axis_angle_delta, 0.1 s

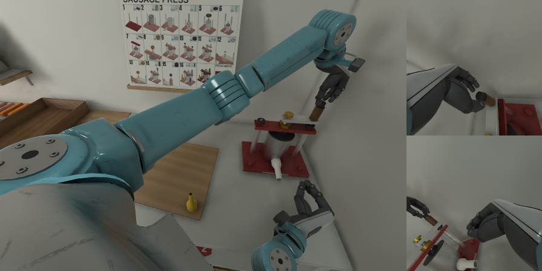R 476 46 151, 82 57 -6, 58 -82 -1, 0, tips 14 42 123, 22 50 125, 4 50 125. L 700 139 291, 2 -2 -100, -97 25 -3, 32, tips 15 -23 124, 24 -71 125, 6 -70 125. Base. Head 47 42. Camera 110 61 553, 50 54 -67, 74 -68 0

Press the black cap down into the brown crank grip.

right position: 0.0 0.0 0.0; gripper: 0.0; thumb: 0.1 0.2 -0.1; index: 0.0 -0.2 0.0; middle: 0.0 -0.1 -0.1
left position: 0.0 0.1 1.0; rotation: 0.68 0.74 0.00 1.5; gripper: 2.2; thumb: 0.1 -0.5 0.0; index: 0.0 0.5 0.0; middle: 0.0 0.5 0.0
base: 0.0 0.0 0.0
